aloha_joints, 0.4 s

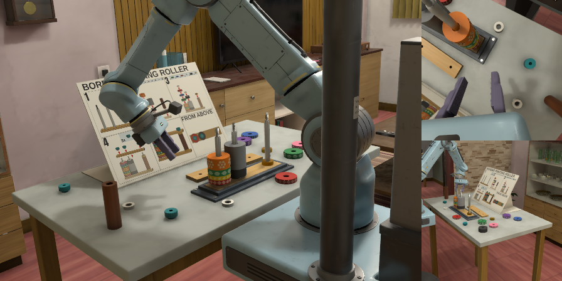R joints -13 38 13 104 -43 88 -31, 449 118 119, -43 -37 -82, -65 76 0, 45. Torso joints 499. Base. Camera -436 779 489, 71 -64 -30, -68 -73 -5
[-0.225, 0.670, 0.220, 1.816, -0.748, 1.529, -0.540, 0.63, 0.499, 0.000, 0.000, 0.000]

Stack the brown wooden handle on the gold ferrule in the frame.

[-0.375, 0.723, 0.261, 1.639, -0.737, 1.706, -0.501, 0.63, 0.499, 0.000, 0.000, 0.000]
